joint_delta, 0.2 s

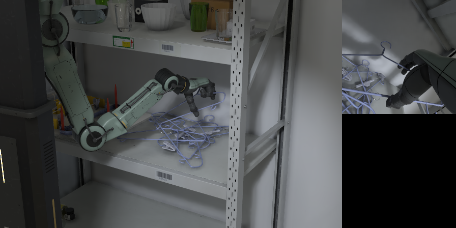R joints 36 11 112 17 -60 -22, 629 -311 189, 42 -23 -88, 86 -22 47, 88, tips 19 1 150, 30 115 150, 8 102 150, -13 52 68. Torso joints 607. Base. Camera -1274 -1101 901, 84 41 -35, 44 -90 -1

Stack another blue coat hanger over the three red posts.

R507501496515507497485t503518501i499484501m500499500r500499501 B500500500
